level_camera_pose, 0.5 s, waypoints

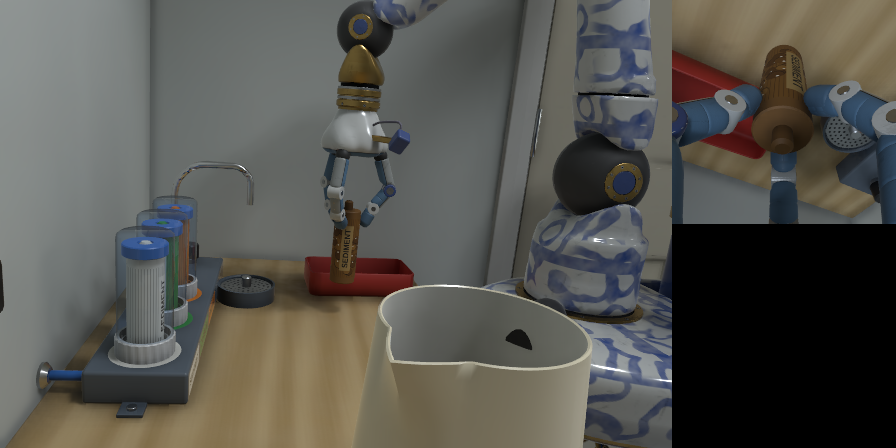R 30 164 765, -1 100 -1, -99 -1 -12, 30, tips 0 -24 145, 19 11 146, -21 12 146. Camera 307, 2 22 97, 100 -8 0
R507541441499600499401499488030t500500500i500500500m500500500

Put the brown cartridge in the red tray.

R513540467500600500401500488015t500514494i483490491m518490491
